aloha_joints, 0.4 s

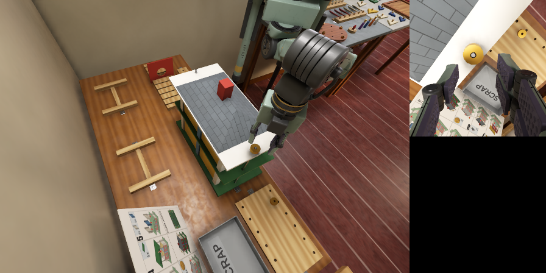R joints -25 115 76 53 77 116 155, 819 -46 347, 0 1 -100, 15 99 1, 44. Torso joints 610. Base. Camera 1119 -164 771, -54 -7 -84, -23 97 7
[-0.434, 2.010, 1.328, 0.922, 1.348, 2.018, 2.705, 0.37, 0.610, 0.000, 0.000, 0.000]

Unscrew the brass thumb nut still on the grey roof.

[-0.447, 1.985, 1.320, 0.986, 1.340, 1.995, 2.692, 0.37, 0.610, 0.000, 0.000, 0.000]
